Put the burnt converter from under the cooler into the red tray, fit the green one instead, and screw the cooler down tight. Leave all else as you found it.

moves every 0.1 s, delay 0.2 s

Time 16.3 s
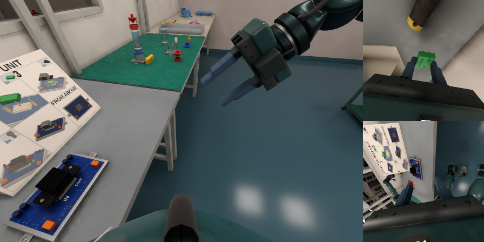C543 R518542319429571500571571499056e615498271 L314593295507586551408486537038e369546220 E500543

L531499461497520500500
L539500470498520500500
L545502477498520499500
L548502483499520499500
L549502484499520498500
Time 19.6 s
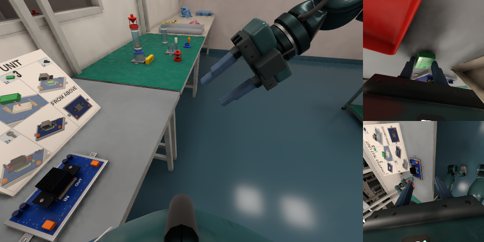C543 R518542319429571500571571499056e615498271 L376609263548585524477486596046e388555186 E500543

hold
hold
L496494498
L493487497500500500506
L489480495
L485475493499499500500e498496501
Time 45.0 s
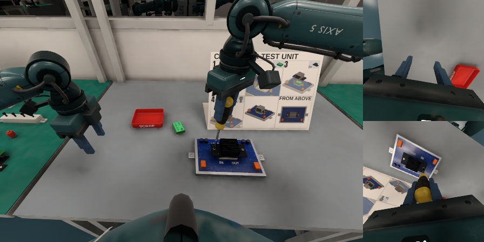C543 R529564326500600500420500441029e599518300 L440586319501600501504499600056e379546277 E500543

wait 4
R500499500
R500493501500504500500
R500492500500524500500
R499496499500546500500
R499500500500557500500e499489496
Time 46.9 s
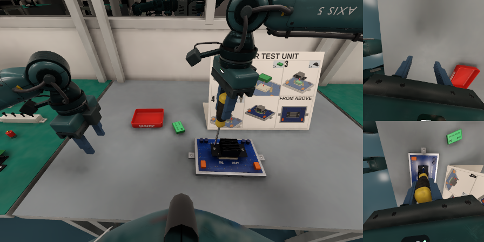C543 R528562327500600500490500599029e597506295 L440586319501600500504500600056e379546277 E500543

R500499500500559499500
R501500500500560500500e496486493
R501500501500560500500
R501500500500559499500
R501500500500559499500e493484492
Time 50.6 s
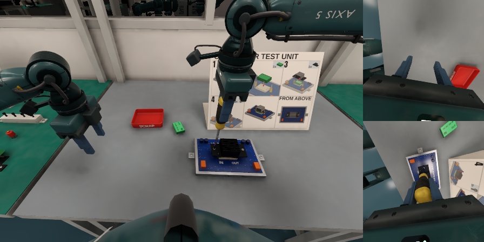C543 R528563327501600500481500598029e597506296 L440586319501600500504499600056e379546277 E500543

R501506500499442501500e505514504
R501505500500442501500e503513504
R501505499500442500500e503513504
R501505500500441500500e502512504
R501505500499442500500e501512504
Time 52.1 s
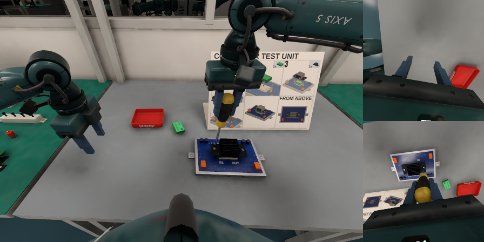C543 R529561326500600500400500503029e599513298 L440585319501600500504500600056e379546277 E500543

R500500501500559500500
R500500501500559500500
R500500501500559500500e497487495
R500499501500560499500
R500499500500560499500
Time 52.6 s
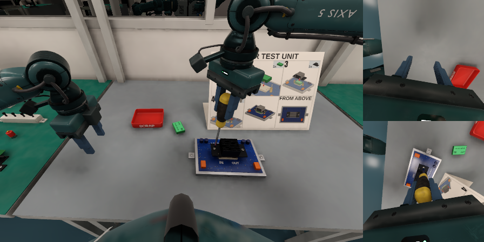C543 R528562327500600500457500590029e598508296 L440586319501600500504500600056e379546277 E500543

R500500501500559500500e496487494
R500500501500559500500
R500499501500559500500
R501500501500559499500e495486493
R501500500500559499500
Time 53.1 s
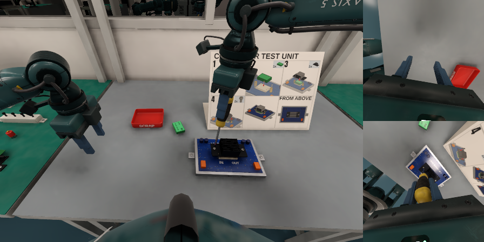C543 R528561327500600500562500578029e596501293 L440586319501600500504500600056e379546277 E500543

R500500500500559499500
R501500500500559500500e493484492
R501499500500559500500
R501499499500559499500
R500500499500559499500
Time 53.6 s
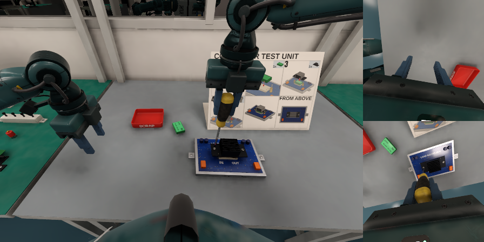C543 R529562327500600500598500480029e593493289 L440586319501600500504500600056e379546277 E500543

R500500500500555499500e493491494
R501500500500535500500
R501500500500513500500
hold
hold
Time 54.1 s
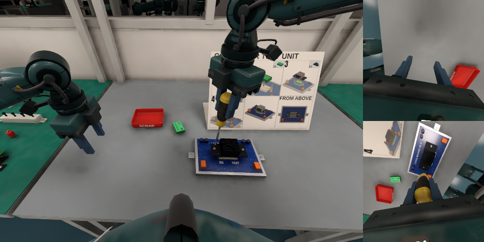C543 R529561327500600500549500413029e589487285 L440585319501600500504500600056e379546277 E500543

R500499500500500500500
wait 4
R499501500500484500500
R499501501500467500500
R500501501500459501500
R500501500500462501500
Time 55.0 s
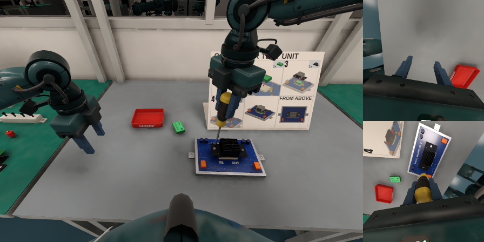C543 R529561327500600500556500417029e590488286 L440585319501600500504500600056e379546277 E500543

R500502500500476500500
hold
R499503500
R499505499500499500500
R500506499500492500500
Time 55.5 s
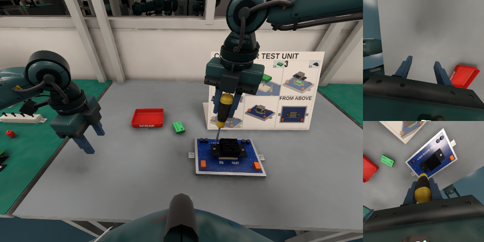C543 R529562327500600500590500456029e592493289 L440585319501600500504500600056e379546277 E500543

R500506500500483500500
R500506501500467501500
R500506501500453501500
R500506500500446501500e506514507
R500506500500445501500e506513506
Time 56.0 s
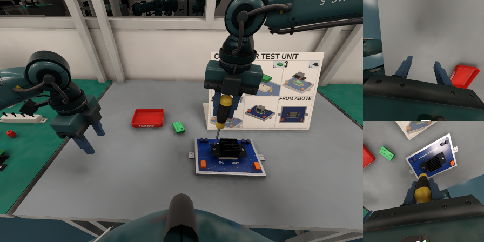C543 R529563327501600500598499482029e593495291 L440585319501600501504499600056e379546278 E500543

R500506500500444501500e505514507
R500506500500445501500e505515507
R500506500500445501500e505515506
R500505500500445501500e504514505
R500505500500444501500e504514505
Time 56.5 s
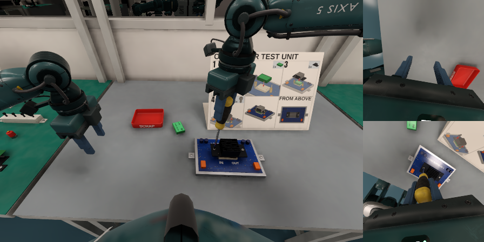C543 R528564327501600500568500574029e596502294 L440586319501600501504499600056e379546277 E500543

R500505499500444501500e504514505
R500505499500444501500e504513505
R500505500500444501500e503513505
R500505500500445501500e504513504
R500505500500445501500e502512504
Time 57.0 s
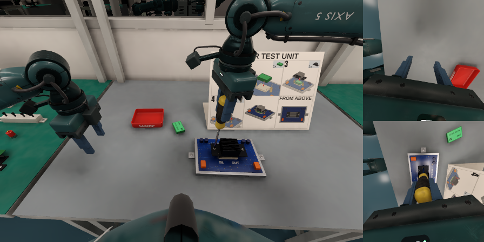C543 R528563327500600500472500596029e598508296 L440585319501600501504499600056e379546277 E500543

R500505500500444501500e502512504
R501505500500444501500e503512503
R501505500500444501500e503512503
R501505500500445500500e501512504
R500505500500444500500e501512504
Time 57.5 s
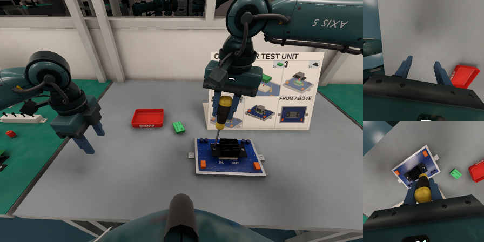C543 R528563326500600500403500526029e599513298 L440586319501600500504499600056e379546277 E500543

R500504500500448500500e501510503
R501498500500467500500e502503500
R500493500500488501500
R500492500
hold
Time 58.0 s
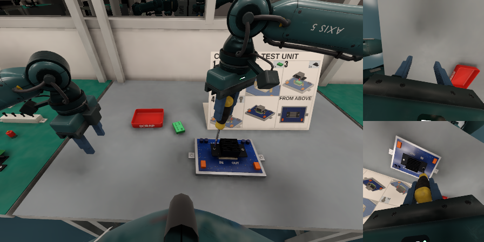C543 R529563326500600500420500441029e599517299 L440586319501600500504500600056e379546277 E500543

hold
hold
R500500500500524499500
R499500500500549499500
R499500500500558500500e499489496
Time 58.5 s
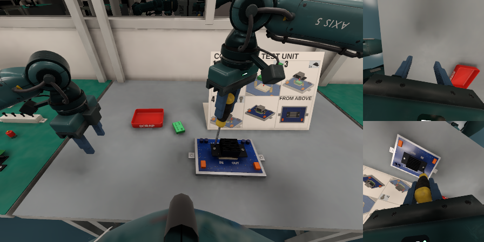C543 R529561326500600500417500444029e599517299 L440585319501600500504500600056e379546277 E500543

R499500500500559501500
R500499500500559500500
R500500501500559500500e498488496
R499500501500559500500
R499500501500560500500
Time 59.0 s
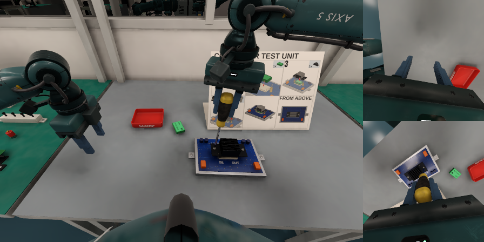C543 R528561326500600500416500555029e598510297 L440585319501600500504500600056e379546277 E500543

R500500501500560500500e498488495
R500499501500559500500
R500499500500559500500
R500500500500559500500e497487494
R501500501500559500500
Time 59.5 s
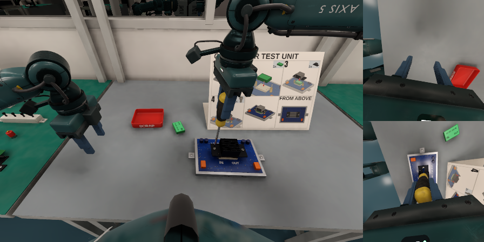C543 R528561327500600500500500600029e597506295 L440586319501600500504500600056e379546277 E500543

R501500501500559499500
R501500500500560499500e494486494
R500499500500559500500
R500499500500559500500e494484492
R501500500500560499500
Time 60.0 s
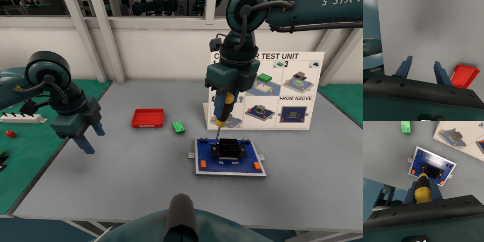C543 R529561327500600500589500545029e595499292 L440586319501600500504500600056e379546277 E500543

R501500500500559499500
R501500500500560500500e491484491
R500500500500559500500
R500499499500555499500
R500500499499535499500
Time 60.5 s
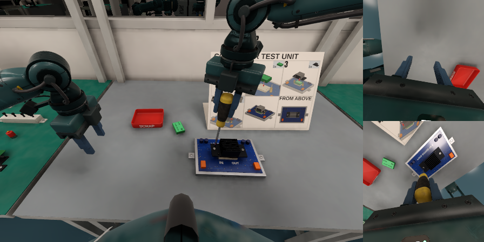C543 R529561327500600500573500432029e590489287 L440586319501600500504500600056e379546277 E500543

hold
hold
R500499500500500500500
hold
hold
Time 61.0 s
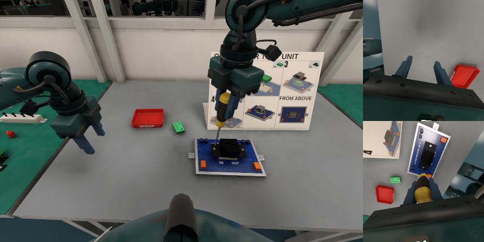C543 R529561327501600500549499413029e588487285 L440586319501600500504500600056e379546277 E500543

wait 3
R501505500
R501509500500499501500
R500509500500492501500
R500506500500482500500
R500506501500466500500
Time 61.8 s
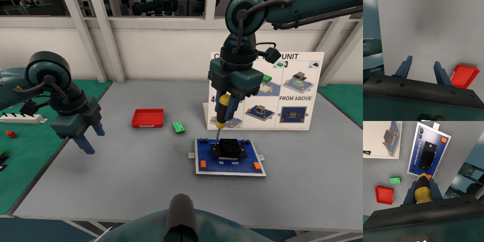C543 R529563327500600500549500413029e589488286 L440586319501600500504500600056e379546277 E500543

R500506501500451501500e508514507
R500506501500444501500e508515508
R500506500501442501500e509516508
R500506501500442501500e509517509
R500506501500442501500e508518509
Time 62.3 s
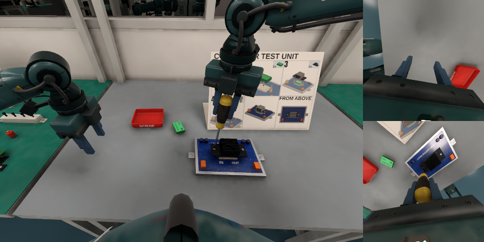C543 R529563327501600500593500463029e592492289 L440586319501600500504500600056e379546277 E500543

R500506500500441501500e507517508
R500506500500441501500e506516507
R500506500500442501500e505515507
R500506500500441501500e505515507
R500506500500442501500e505515506
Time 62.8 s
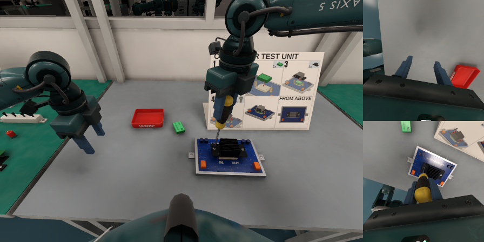C543 R528563327500600500577500564029e595500293 L440586319501600501504499600056e379546277 E500543

R500506500500441501500e505515506
R500506500500441501500e504515506
R500506499500441501500e504514505
R501506500500442501500e504514504
R501506500500442500500e504513504
